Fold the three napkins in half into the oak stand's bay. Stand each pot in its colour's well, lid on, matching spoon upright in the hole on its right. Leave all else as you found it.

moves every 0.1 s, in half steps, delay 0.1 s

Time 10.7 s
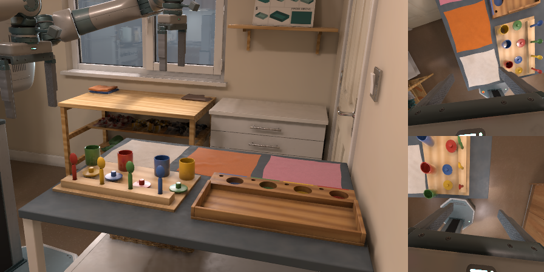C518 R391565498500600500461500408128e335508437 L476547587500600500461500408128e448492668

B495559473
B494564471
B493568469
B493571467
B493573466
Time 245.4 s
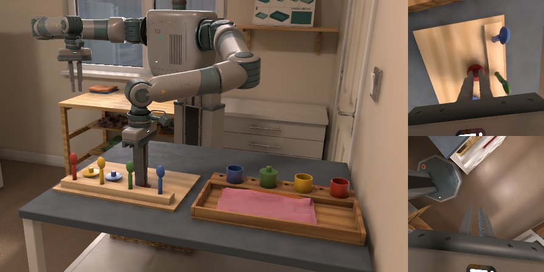C518 R368583651500600500411500454016e314522716 L458621510500600500471500404014e533541550

hold
L502498500
hold
hold
L502498502
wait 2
L504474503
L509450505
L519430506
L531424508
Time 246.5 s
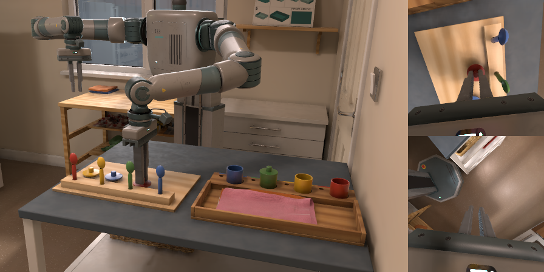C518 R368583651500600500411500454016e314522716 L459617510500600500471500404014e535539549

L550426510500498500500
L566430512
L584436512
L594446513502498500500e581472517
L600458512502496500500e583474520
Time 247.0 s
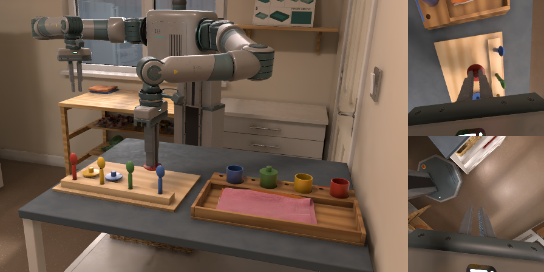C518 R368583651500600500411500454016e314522716 L470604512500600500472500404014e548533551

L606466512e588476526
L610472511500496500500
L616476510500496500500
L622480508
L626482507
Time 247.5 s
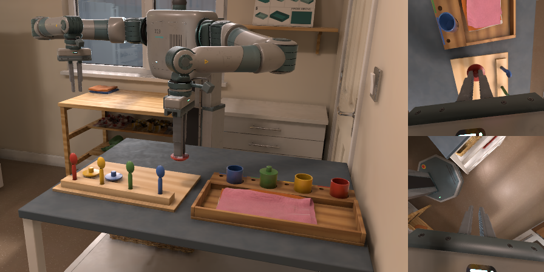C518 R368583651500600500411500454016e314522716 L491598513499600500474500403014e567529558

L629486505500496500500
L631488502
L631490500
L631492497
L630494495
